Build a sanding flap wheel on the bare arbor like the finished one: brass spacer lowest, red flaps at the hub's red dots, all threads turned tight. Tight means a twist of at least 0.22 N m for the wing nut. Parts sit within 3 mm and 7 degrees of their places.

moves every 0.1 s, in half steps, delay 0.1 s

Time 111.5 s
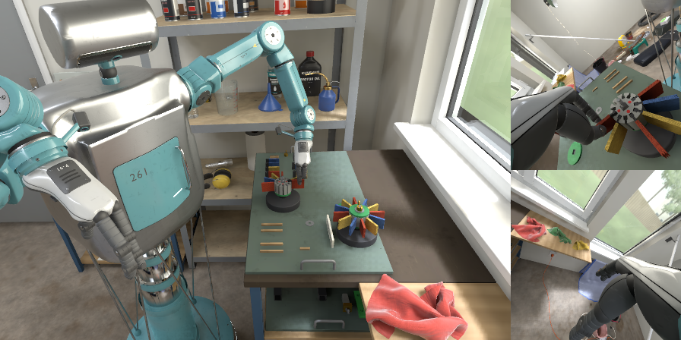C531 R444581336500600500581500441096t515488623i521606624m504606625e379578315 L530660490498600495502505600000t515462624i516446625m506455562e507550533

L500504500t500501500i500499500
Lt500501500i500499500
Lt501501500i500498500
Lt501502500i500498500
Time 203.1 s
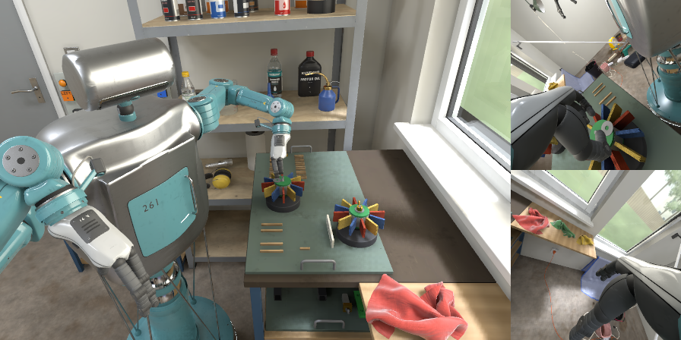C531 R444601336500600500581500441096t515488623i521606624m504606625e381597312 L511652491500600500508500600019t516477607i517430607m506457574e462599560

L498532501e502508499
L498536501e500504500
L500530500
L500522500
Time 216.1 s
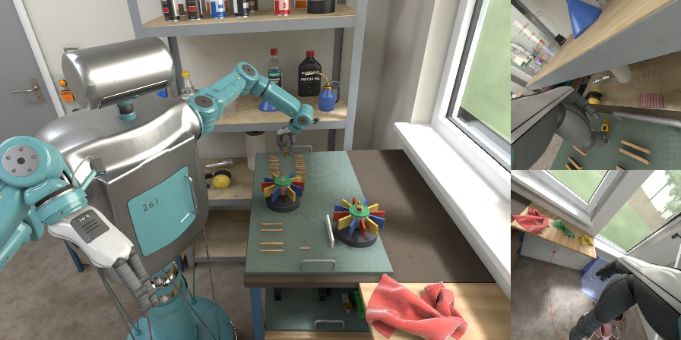C531 R444601336500600500581500441096t515488623i521606624m504606625e381597312 L526676577500600500572500431014t515474624i516432625m506457574e485587554

L500514500t500498500i500501500
L500506500t500496500i500503500
Lt500496500
Lt500496500i500503500
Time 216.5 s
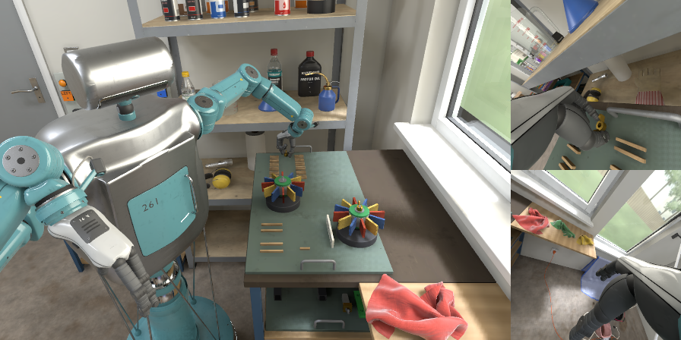C531 R444601336500600500581500441096t515488623i521606624m504606625e381597312 L526679577500600500572500431013t515473624i516433625m506457574e487588553

Lt500497500i500503500
Lt500497500i500503500
Lt500497500i500503500
Lt500496500i500503500
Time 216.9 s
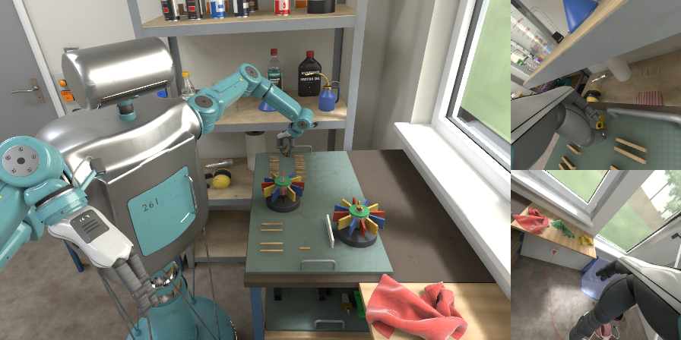C531 R444601336500600500581500441096t515488623i521606624m504606625e381597312 L526679577500600500572500431006t516468624i516437625m506457574e487588553

Lt500501500i499500500
Lt500497499i500503499
Lt500493498i501507498m500500497
Lt501490497i502509497
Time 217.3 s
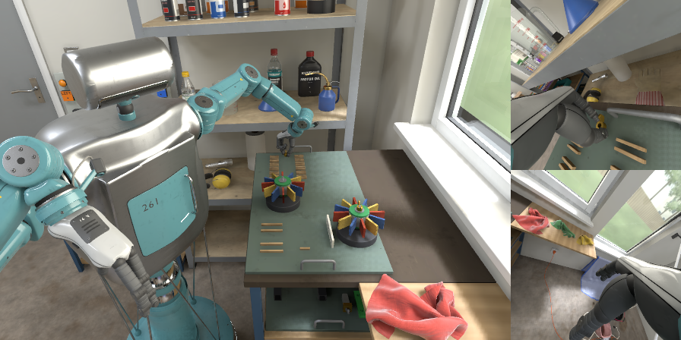C531 R444601336500600500581500441096t515488623i521606624m504606625e381597312 L526679577500600500572500431005t516467624i515438625m506457574e487588553

Lm500500497
L500498500t500491497i501509497m500500497
L500494500m500500497
L500486500m500500497
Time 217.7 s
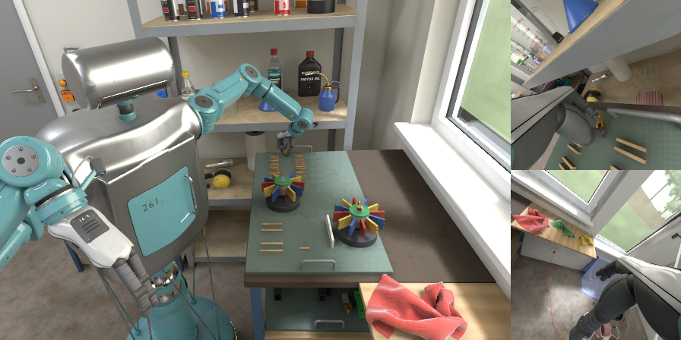C531 R444601336500600500581500441096t515488623i521606624m504606625e381597312 L526679577500600500572500431003t516466624i516439625m507456570e487588553

L499476498499498498500m500500497
L500460493499494498500
L498444482500486500500t501491498m500500497
L494434453500468500500e483494507
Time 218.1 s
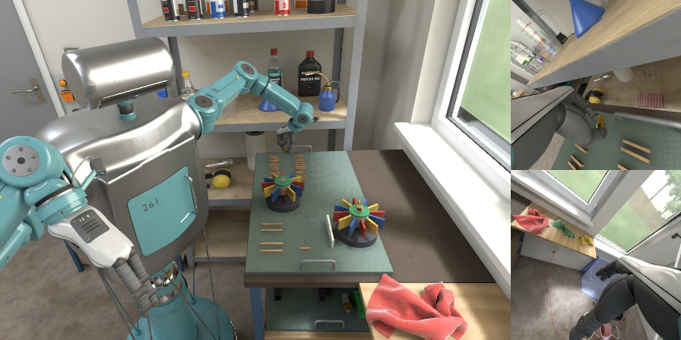C531 R444601336500600500581500441096t515488623i521606624m504606625e381597312 L526672575500600499574499433003t515466624i516439625m507456566e484586554

L493430425500448500500m500500497e491500504
L492442399500430500500e503494498
L490456386498420501500e516482491
L490466379498416501500m500499499
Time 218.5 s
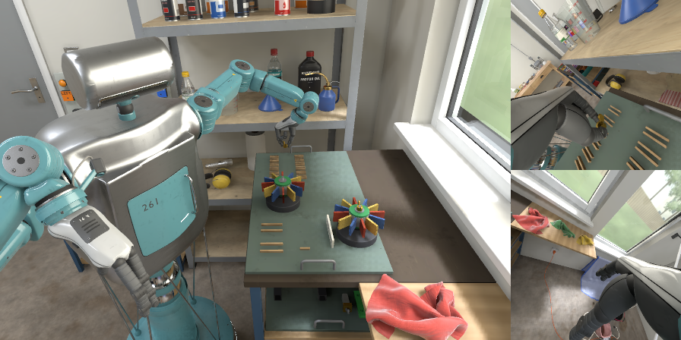C531 R444601336500600500581500441096t515488623i521606624m504606625e381597312 L524659558501600500595499469003t515466624i516439625m507456563e482584555

L488472375499414503500
L488474375497412502500
L489474374497412502500
L489472374498412501500
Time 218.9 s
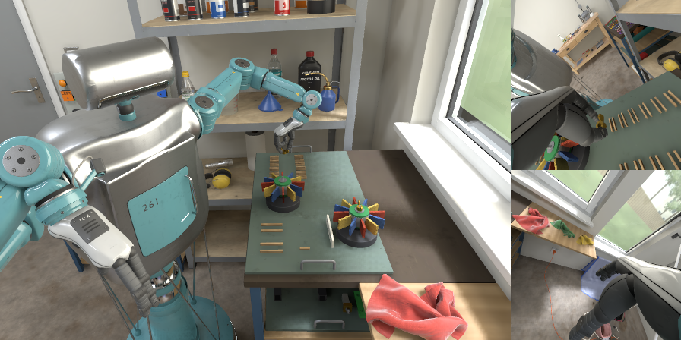C531 R444601336500600500581500441096t515488623i521606624m504606625e381597312 L520653532501600501595499531004t515466624i516439625m507455562e483582554

L488472373497412499500e468494510
L488474375497412499500e464494510
L489476381496416501500e467490508
L491488397496428501500e475488505
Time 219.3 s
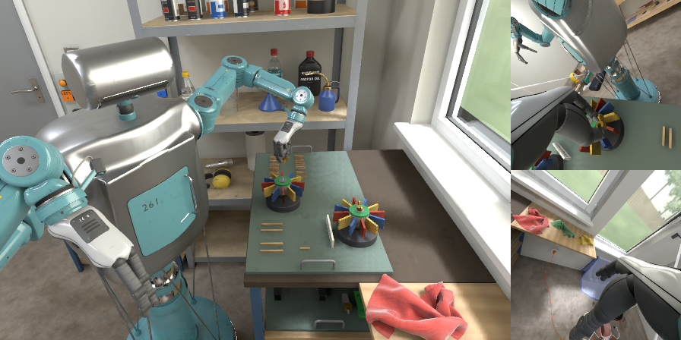C531 R444601336500600500581500441096t515488623i521606624m504606625e381597312 L517647506501600501558498581004t515466624i516439625m507455562e477580556

L491500416496442501500
L494516446497460499500
L498524472497478499500
L499518488
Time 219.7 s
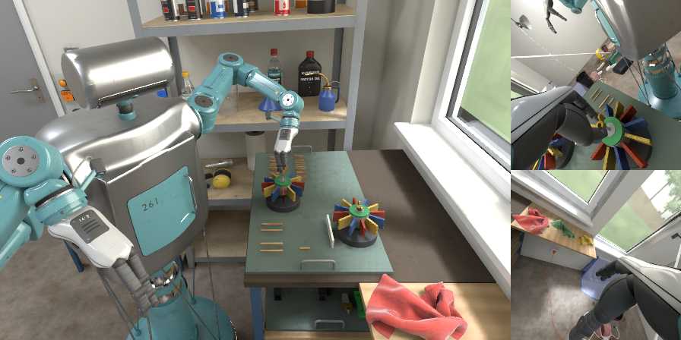C531 R444601336500600500581500441096t515488623i521606624m504606625e380597312 L515648491500600501525499597004t515466624i516439625m507455562e473578557

L501508494
hold
hold
hold
L501504502
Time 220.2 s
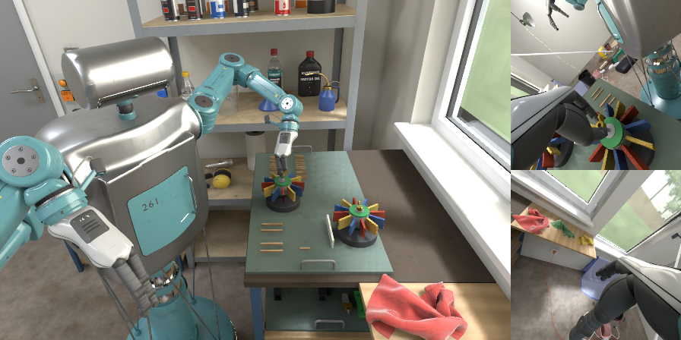C531 R444601336500600500581500441096t515488623i521606624m504606625e380597312 L515650490500600500524500597004t515466624i516439625m507455562e474578557

L502508503
L501510502
L500508500
L500510500
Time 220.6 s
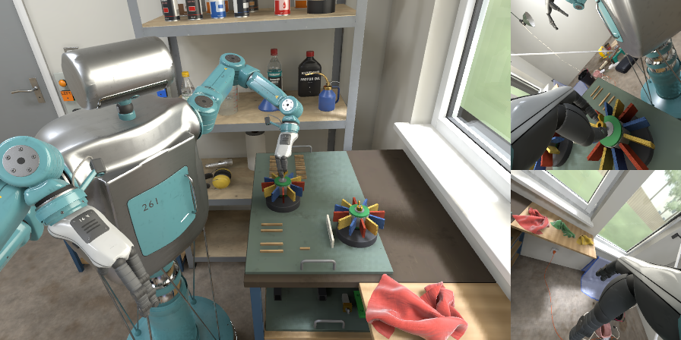C531 R444601336500600500581500441096t515488623i521606624m504606625e380597312 L516651490500600499524500597004t515466624i516439625m507455562e475578557

L500512500501500502500
L500512500
L500510500
L500506500
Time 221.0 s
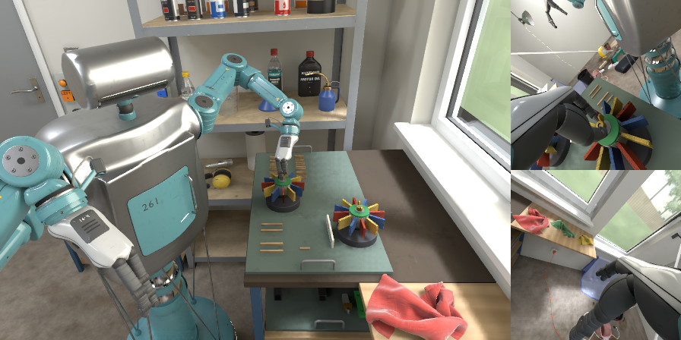C531 R444601336500600500581500441096t515488623i521606624m504606625e380597312 L516654491500600500524500597004t516466624i516439625m507455562e476578556

hold
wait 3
L500504500500542500500
L500504500500586500500
L502502499500606500500e583546472
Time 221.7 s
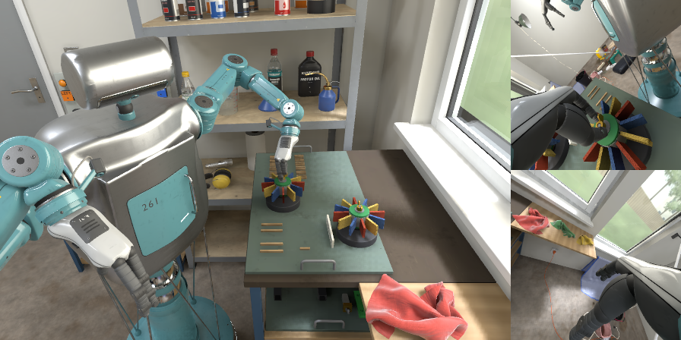C531 R444601336500600500581500441096t515488623i521606624m504606625e380597312 L516654491500600500534500594004t516466624i516439625m507455562e479579556

L500502500500600500500t499493498i501506499
L500500500500564500500t499498499i500502499
L499498503t499501500i500499500
L501494516500502500500t499502500
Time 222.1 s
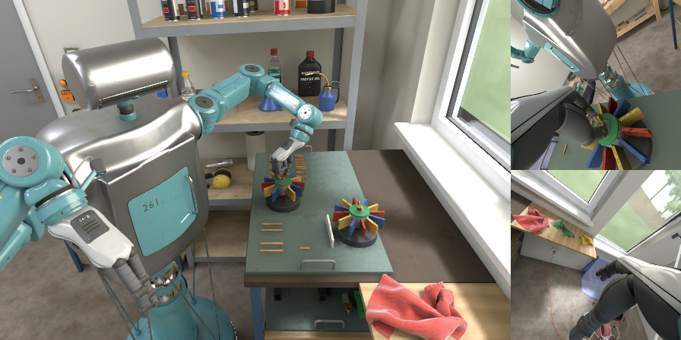C531 R444601336500600500581500441096t515488623i521606624m504606625e381597312 L516654490500600500584500554004t517466624i515439625m507455562e493587550

L504490531500496500500t499502500i500499500
L510492536501494502500t500503500i501500499
L518496534501494502500t500507500i501499499m500500502
L527500525502494499500t500510500i501495499m500501506
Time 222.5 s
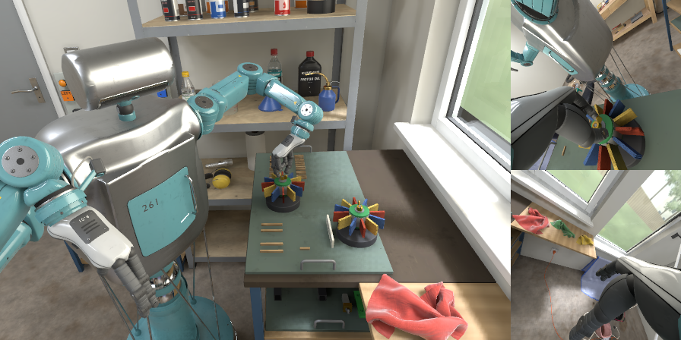C531 R444601336500600500581500441096t515488623i521606624m504606625e381597312 L517652495500600499584501555010t516468624i515432626m507455562e490586551

L531500513502494499500t499508500i500495499m500502507
L530500499500492500500i500497499m500501507
L529500485500492500500m499500506
L522500473499492498500i499502500
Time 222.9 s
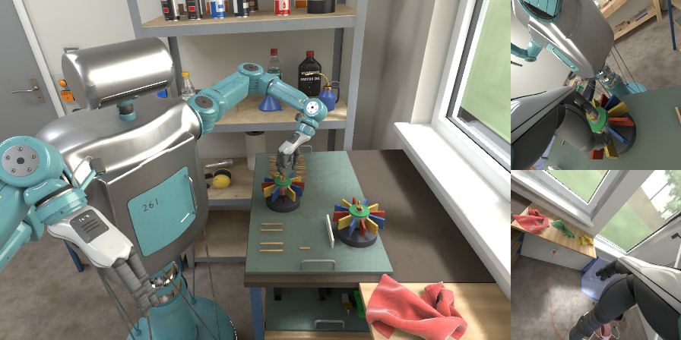C531 R444601336500600500581500441096t515488623i521606624m504606625e381597312 L522652498499600500581500559022t516478624i516423625m507457570e492586551

L511500466499494498500
L498500465499492498500i498501501m500500501
L486502469500492500500
L474502479500492500500i498496501
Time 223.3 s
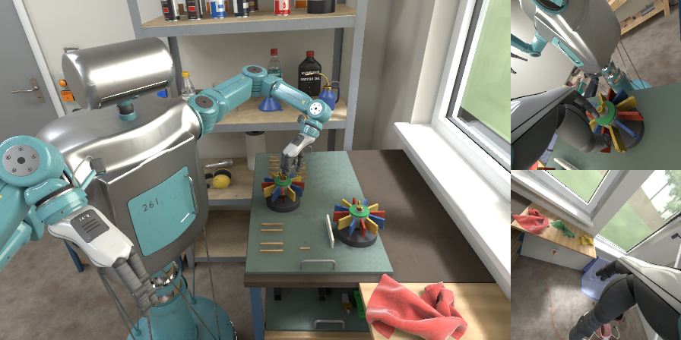C531 R444601336500600500581500441096t515488623i521606624m504606625e381597312 L525652493500600500578500563020t515478624i516429625m506457574e494588549

L466500489500492500500
L465500505500494500500i499496500
L468500517500494500500e469488514
L479500526500494500500e467490515
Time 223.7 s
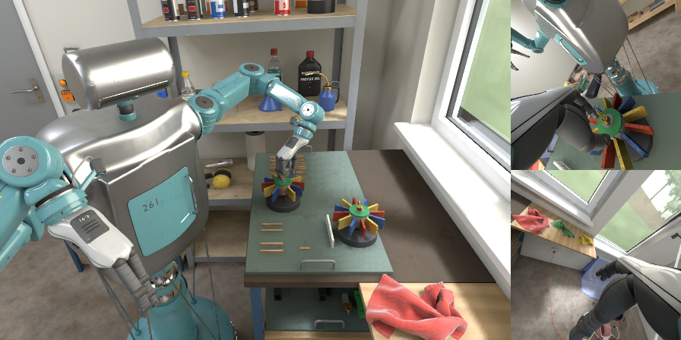C531 R444601336500600500581500441096t515488623i521606624m504606625e381597312 L519652490500600500575500567022t515478624i514426625m506457574e491585551

L490500531500494500500
L503500532500494500500i501500500
L514502531500494500500
L525502522500494500500i502503500
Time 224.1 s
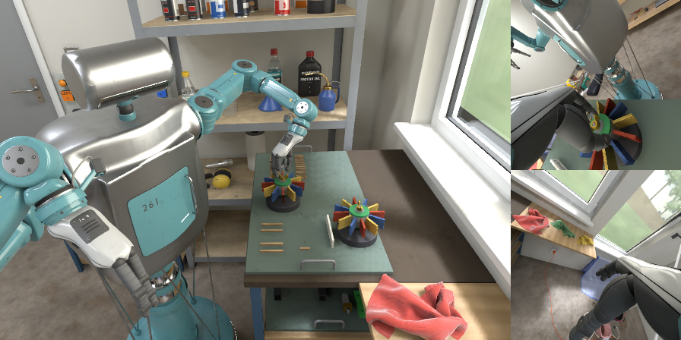C531 R444601336500600500581500441096t515488623i521606624m504606625e381597312 L516652496500600500571500570024t515478624i514422625m506457574e485583554

L531500510500494500500i502505500
L532500497500494500500i501506500
L530502484500492500500i500507500
L524502471499492498500i499506500
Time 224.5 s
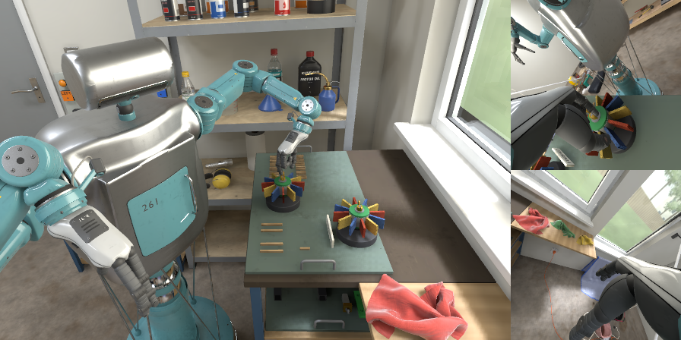C531 R444601336500600500581500441096t515488623i521606624m504606625e381597312 L521653499499600500568500573023t515478624i517423626m506457574e487584553

L513500467499492498500
L498500465499492498500i498501499
L485500467500492500500i498498500
L474500476500492500500i497495500
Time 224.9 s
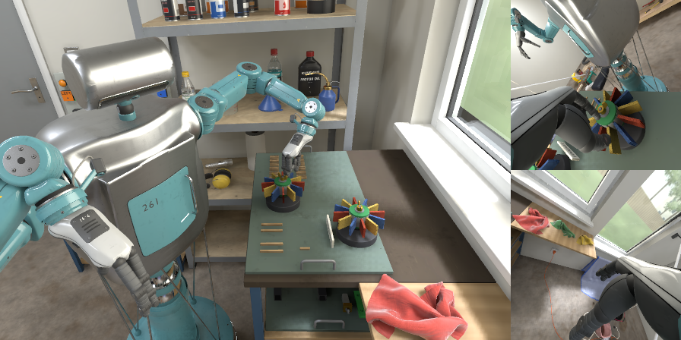C531 R444601336500600500581500441096t515488623i521606624m504606625e381597312 L524653494500600500564500577019t515478624i517432625m506457574e489585552

L468500488500494500500i498493501
L466502504500494500500i498493500
L470500516500494500500i499494500
L478500525500494500500i500495500e466492514
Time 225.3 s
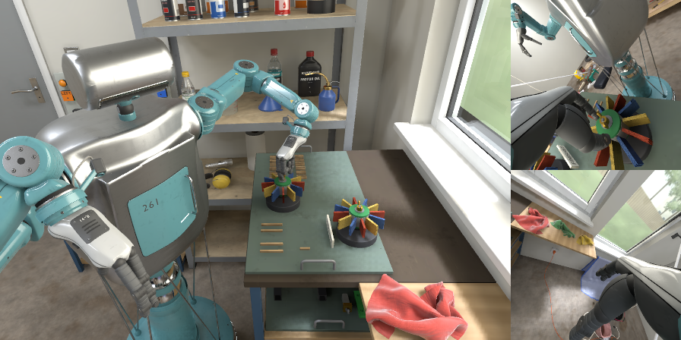C531 R444601336500600500581500441096t515488623i521606624m504606625e381597312 L518653491500600500560500580021t515478624i514428625m506457574e486583553

L487500531500494500500
L503500532500494500500
L516502530500494500500i501502500
L526502521500494500500i502504500
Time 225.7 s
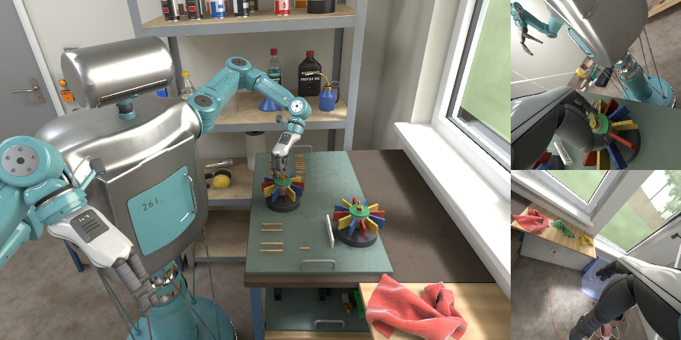C531 R444601336500600500581500441096t515488623i521606624m504606625e380597312 L515653497500600500556500583024t515478624i513421625m506457574e480581555

L530500511500494500500i502506500
L522500504i501507500
Li499508500
hold
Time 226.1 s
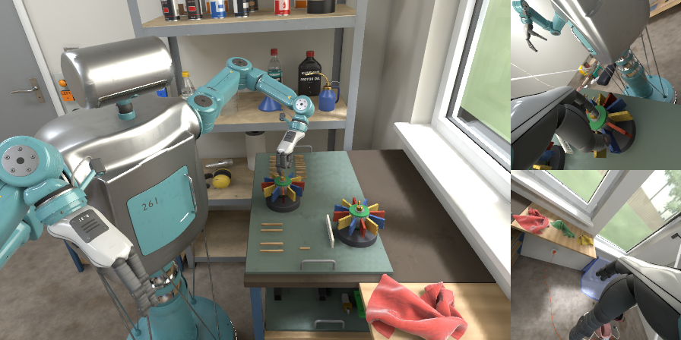C531 R444601336500600500581500441096t515488623i521606624m504606625e380597312 L519653500499600500553501585024t515478624i517422626m506457574e481582555

Li499505499
Li499504499
L508500494502498499500
L518500488500496500500i499502500
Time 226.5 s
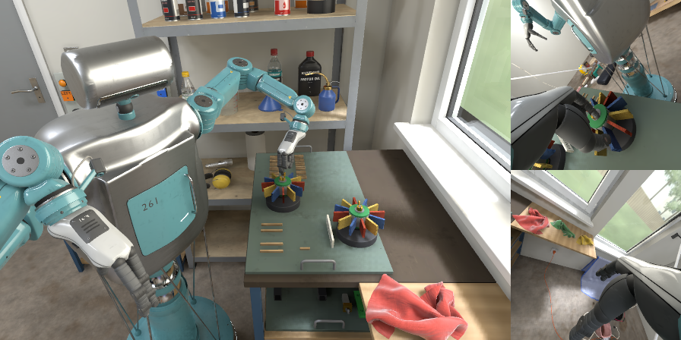C531 R444601336500600500581500441096t515488623i521606624m504606625e380597312 L520653500499600500553501585021t515478624i516427625m506457574e481582555

L523500480499494498500
L519500470499492498500i499500500
L505500465500492500500
L491500465500492500500i499496500
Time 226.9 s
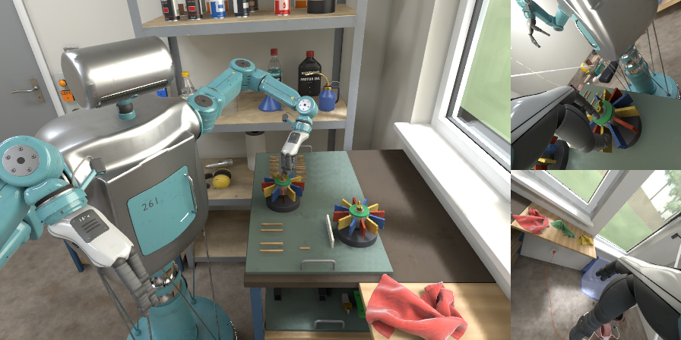C531 R444601336500600500581500441096t515488623i521606624m504606625e380597312 L523653497500600500550500587019t515478624i516431625m506457574e484583554

L481500472499492498500i499495501
L472502483499494498500i499493501
L466502496500494500500
L467500508500494500500i499495500
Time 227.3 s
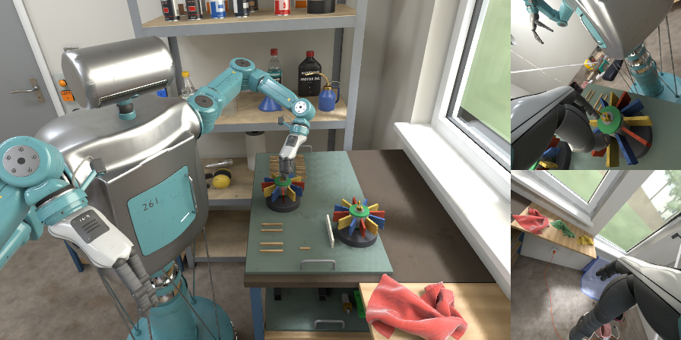C531 R444601336500600500581500441096t515488623i521606624m504606625e380597312 L520653492500600500546500589021t515478624i515429625m506457574e483582554

L474500518500494500500
L483500528500494500500i500498500e467494508
L494500533501494502500i501500500
L507500532500494500500
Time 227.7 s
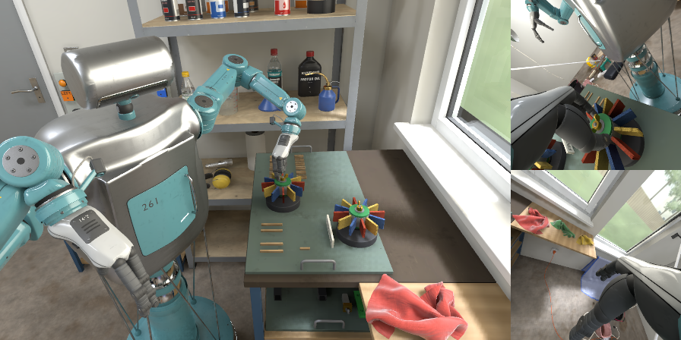C531 R444601336500600500581500441096t515488623i521606624m504606625e380597312 L514653495500600500541500591024t515478624i513422626m506457574e476579556

L520500525500494500500i502504500
L528500517500494500500i501506500
L532502505500494500500i501507499
L536502492501492497500i499507499
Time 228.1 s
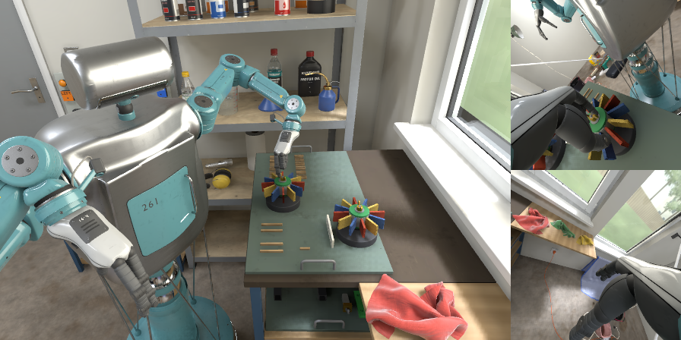C531 R444601336500600500581500441096t515488623i521606624m504606625e380597312 L517653500499600500537501593025t515478624i516421626m506457574e475579557

L534502479501490497500i499505499
L523500470502492499500i498503500
L508500466500492500500
L492500467499492498500i497497500
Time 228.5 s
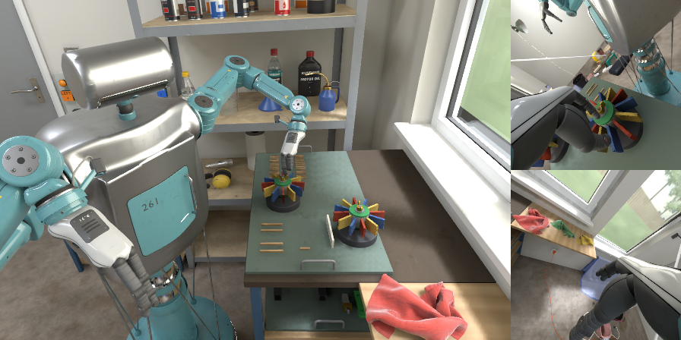C531 R444601336500600500581500441096t515488623i521606624m504606625e380597312 L522653497499600500533500595019t515478624i517431625m506457574e479580556

L478502471499492498500i498495501
L470500481500494500500i498494501
L472500490t500496500i500503501e483498504
L484502494500508500500t500495500i501505500
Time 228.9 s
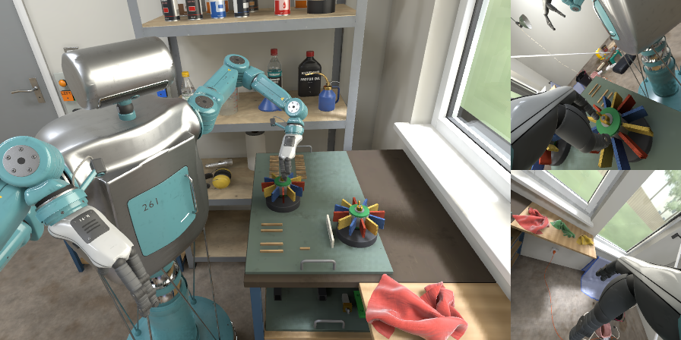C531 R444601336500600500581500441096t515488623i521606624m504606625e380597312 L518653492500600500527500596020t515478624i514429625m506457574e478579556

L495502496500516500500i501506500
L498502497500520500500t500496500
L497502495500520500500t500499500
L497504495500520500500t500495499i501506499m500500499
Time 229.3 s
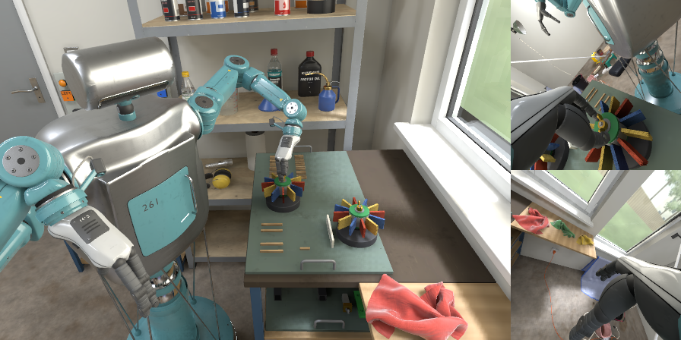C531 R444601336500600500581500441096t515488623i521606624m504606625e381597312 L516654491500600500536500593014t515475624i515433626m506457574e479580556

L498504497500534500500t501490497i502509497m500500497
L499502498500562500500i502509497
L500502500500584500500t500491498i501509498m500500497
L500500500500588500500m500500497
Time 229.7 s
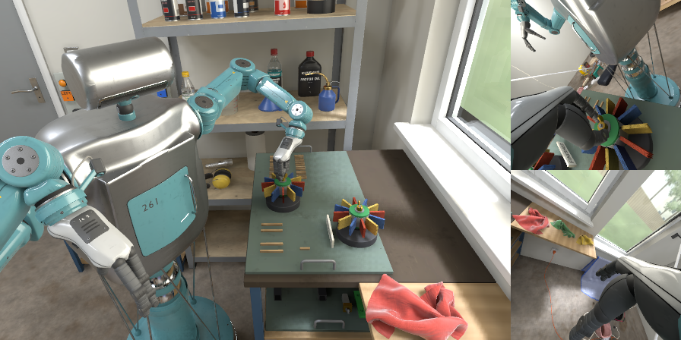C531 R444601336500600500581500441096t515488623i521606624m504606625e381597312 L516654490500600500560500580007t517469623i516438624m506457572e485583553

L500500500502584499500m500500497
L500500500502578499500m500500497
L501500502500572500500t498496499i501505498m500500497
L501502502500568500500t498497500i501503499m500500497
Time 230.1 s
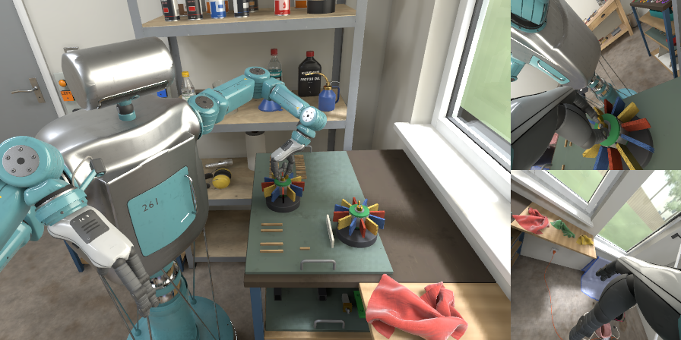C531 R444601336500600500581500441096t515488623i521606624m504606625e381597312 L516654490500600500596500529006t518468623i515439625m506457568e498589547

L501502502502552499500t497499500i500502499m500499498
L500500500503526501500t497500500m500499500
Li500502500m500500502
L501502502500500500500t496501500m500500503
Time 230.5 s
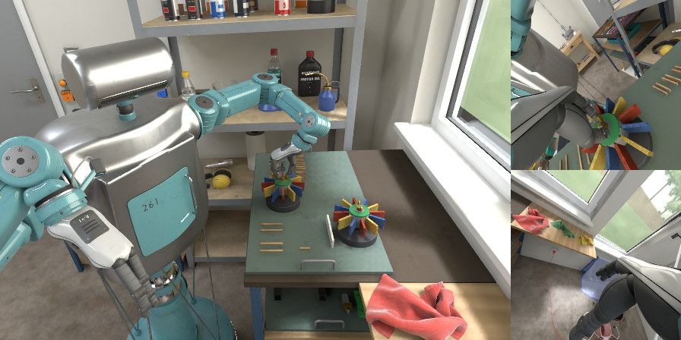C531 R444601336500600500581500441096t515488623i521606624m504606625e381597312 L516654490500600500600500493007t519469624i515437625m506456565e504593542

Lt496500500m500500503
Lt496501500i500502499
L501502502500488500500m500500502
L501502502500462500500i500501500m500500502
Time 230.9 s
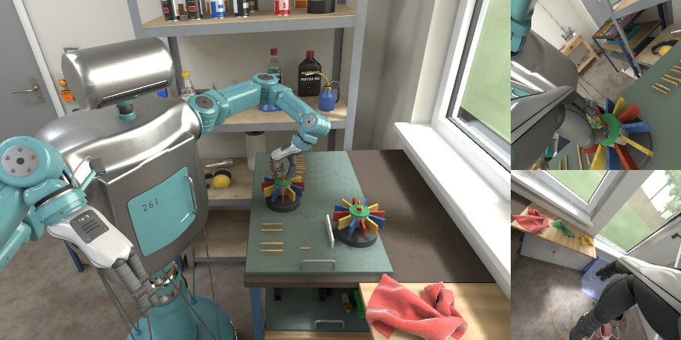C531 R444601336500600500581500441096t515488623i521606624m504606625e381597312 L516654490500600500600500493007t519469624i515436625m506456569e504593542

L498500501500444500500t497503500i500501500m500500502
L498498501500440500500t498507501i500496500m500500502
L500492500500452500500t499511501i500490500m500501503
L500482500500476500500t500511500i500488500m500500503e482494512
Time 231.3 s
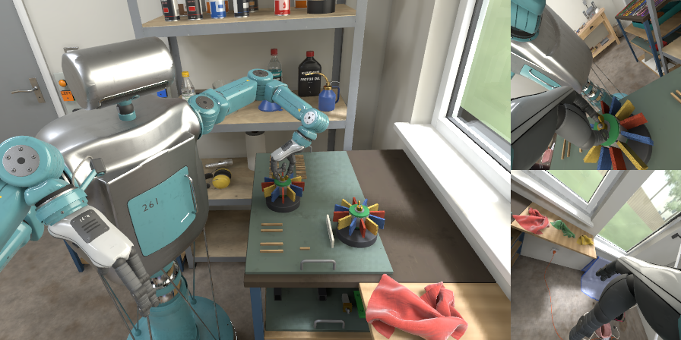C531 R444601336500600500581500441096t515488623i521606624m504606625e381597312 L516654490500600500596500527011t516472624i515436625m507456571e499590546

L500472500t500508500
L500464500t500504500
L499452503500498500500m500500501
L498436511500492500500
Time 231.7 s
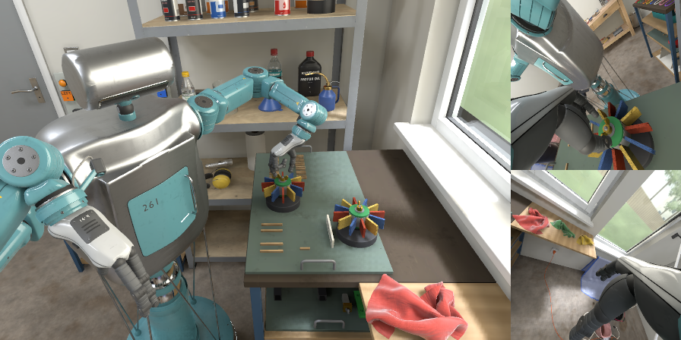C531 R444601336500600500581500441096t515488623i521606624m504606625e381597312 L516648490500600500593500537027t515482624i515424625m506456574e496588548

L495428528500482500500
L490436553500468500500
L486452575498456501500e408472536
L484468586498448501500e394474533
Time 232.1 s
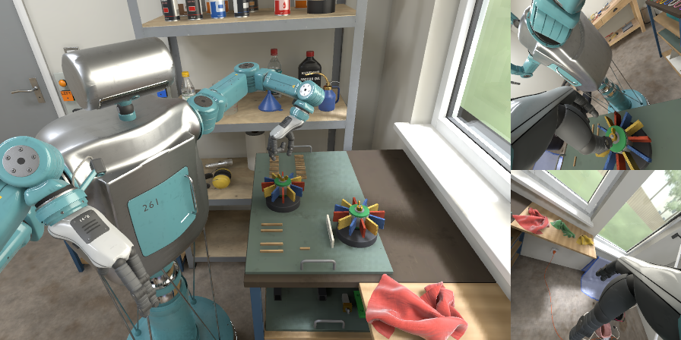C531 R444601336500600500581500441096t515488623i521606624m504606625e381597312 L515634497500600500587500550028t515483624i515424625m506457574e487584553

L485482578500452500500e407478523
L489490558501464502500e436486512
L495494535501478502500
L499498516
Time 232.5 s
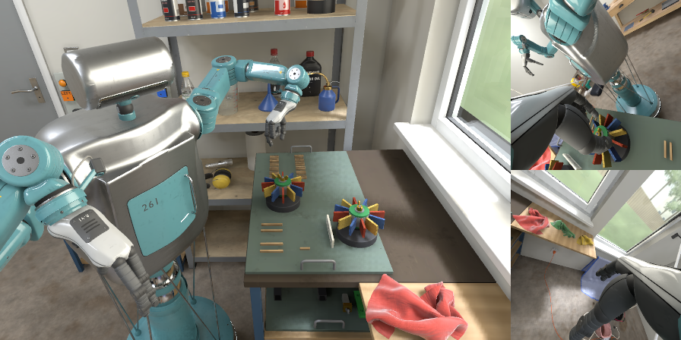C531 R444601336500600500581500441096t515488623i521606624m504606625e380597312 L512629513500600499565501576028t515483624i515424625m506457574e468579558

L499500503502498499500
L500500500
hold
hold
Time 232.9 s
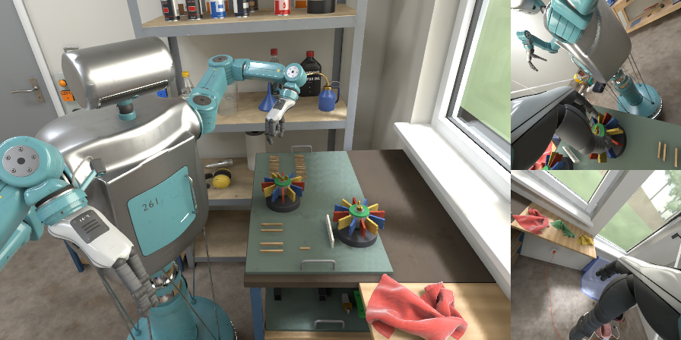C531 R444601336500600500581500441096t515488623i521606624m504606625e380597312 L512629515500600500562500579028t515483624i515424625m506457574e466579559

hold
hold
hold
hold
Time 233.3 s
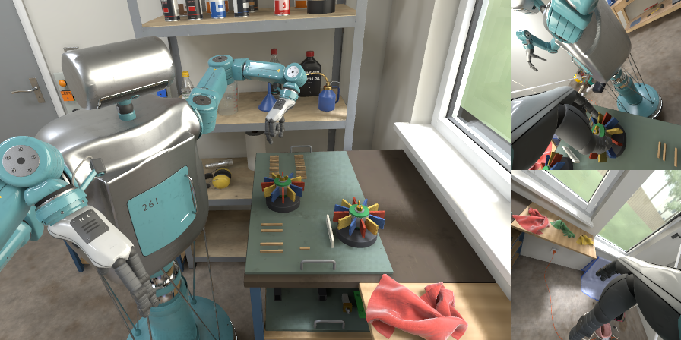C531 R444601336500600500581500441096t515488623i521606624m504606625e380597312 L512629515500600500562500579028t515483624i515424625m506457574e466579559

hold
hold
hold
hold
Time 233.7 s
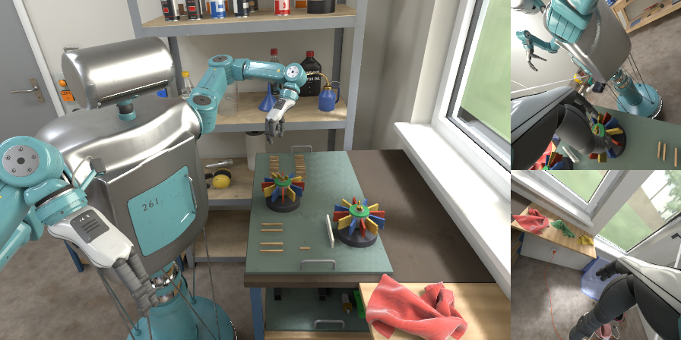C531 R444601336500600500581500441096t515488623i521606624m504606625e380597312 L512629515500600500562500578028t515483624i515424625m506457574e466579559

done
